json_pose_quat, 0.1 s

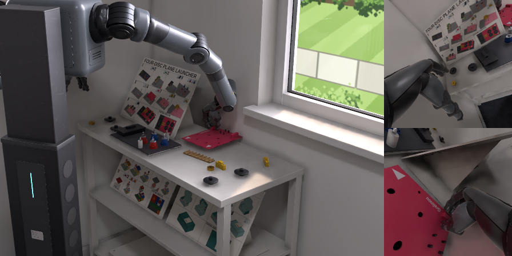R 617 -376 36, 20 -10 -97, 47 88 0, 26, tips 17 26 123, 26 69 125, 6 68 125, -13 40 65. L 419 180 194, 0 0 -100, -94 34 0, 96, tips 17 13 122, 29 -106 123, 6 -107 125, -18 -107 121. Base. Camera -1542 -1036 849, 89 31 -34, 33 -94 0
{"right": {"position": [0.617, -0.376, 0.036], "rotation": [0.110, 0.240, 0.964, -0.027], "gripper": 0.026, "thumb": [0.017, 0.026, 0.123], "index": [0.026, 0.069, 0.125], "middle": [0.006, 0.068, 0.125], "ring": [-0.013, 0.040, 0.065]}, "left": {"position": [0.419, 0.180, 0.194], "rotation": [0.002, 0.574, -0.819, -0.001], "gripper": 0.096, "thumb": [0.017, 0.013, 0.122], "index": [0.029, -0.106, 0.123], "middle": [0.006, -0.107, 0.125], "ring": [-0.018, -0.107, 0.121]}, "base": [0.000, 0.000, 0.000]}

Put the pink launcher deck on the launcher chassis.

{"right": {"position": [0.617, -0.376, 0.037], "rotation": [0.104, 0.241, 0.965, -0.026], "gripper": 0.019, "thumb": [0.017, 0.030, 0.124], "index": [0.026, 0.065, 0.125], "middle": [0.006, 0.063, 0.125], "ring": [-0.013, 0.040, 0.067]}}
